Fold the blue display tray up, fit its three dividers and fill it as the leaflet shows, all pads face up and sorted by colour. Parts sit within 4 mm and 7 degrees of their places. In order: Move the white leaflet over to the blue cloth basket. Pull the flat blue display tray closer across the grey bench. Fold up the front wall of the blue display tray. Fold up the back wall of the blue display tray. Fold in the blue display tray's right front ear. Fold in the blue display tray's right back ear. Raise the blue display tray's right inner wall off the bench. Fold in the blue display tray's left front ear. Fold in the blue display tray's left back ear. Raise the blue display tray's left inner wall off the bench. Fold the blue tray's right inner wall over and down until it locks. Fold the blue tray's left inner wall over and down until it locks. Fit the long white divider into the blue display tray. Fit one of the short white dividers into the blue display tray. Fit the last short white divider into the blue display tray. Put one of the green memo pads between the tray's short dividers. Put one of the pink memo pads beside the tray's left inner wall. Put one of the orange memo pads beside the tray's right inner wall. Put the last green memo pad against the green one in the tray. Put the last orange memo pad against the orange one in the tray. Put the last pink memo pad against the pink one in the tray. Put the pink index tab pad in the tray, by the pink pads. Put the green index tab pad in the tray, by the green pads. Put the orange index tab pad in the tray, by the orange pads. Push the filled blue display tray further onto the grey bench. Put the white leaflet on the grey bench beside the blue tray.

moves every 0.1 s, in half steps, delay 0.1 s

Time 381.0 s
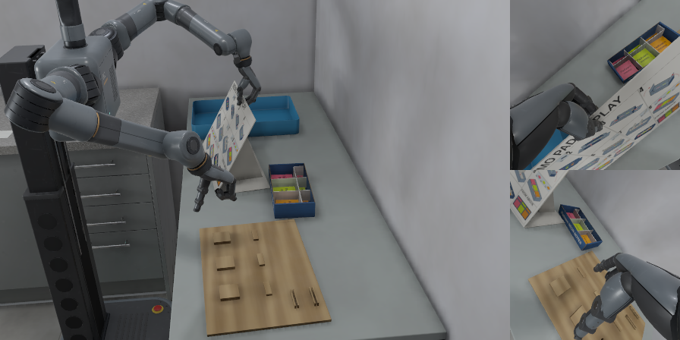C528 R469682546493600494585509551071t517487622i529605624m506543575r487540567e384590494 L483663686453588494412453490000t517460623i524444624m506446625r487446620e408585732

Lt500501500i500498500m500498500r500498500
Lt500501500i500497500m500498500r500497500
Lt500502500i500497500m500497500r500496500
Lt500509500i501491500m500490499r499491501
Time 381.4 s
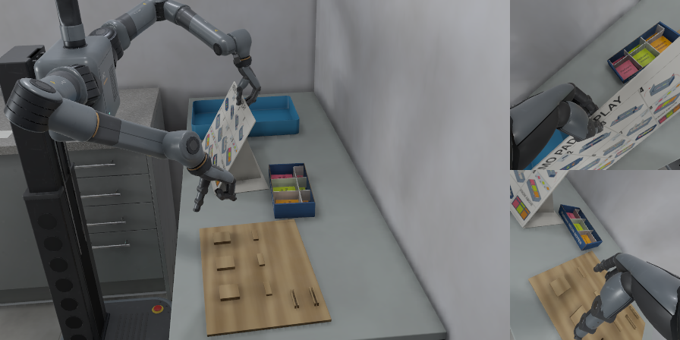C528 R469682546493600494585509551071t517487622i529605624m506543575r487540567e384590494 L482662686453588494412453490004t517462623i525441624m506443625r487443620e408585732

Lt500513500i501488501m500487499r499488501
Li501491501
Li500497500m500495500
Lt499503500m500499500r500498500
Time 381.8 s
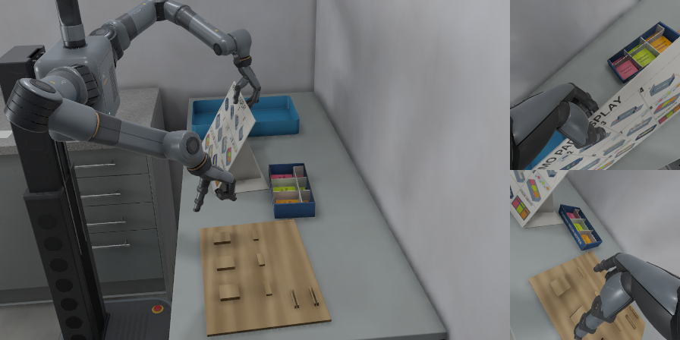C528 R469682546493600494585509551071t517487622i529605624m506543575r487540567e384590494 L482662686453588494412453490027t517474623i526430625m506430625r486432621e408585732

hold
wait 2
L506464502500500496500t500503500i500497500m500498500r500497500
L510432506502500492500t500509500i501491500m500492500r499491500
L507426524502500490500t500514500i501486500m500487500r499487500e470474507
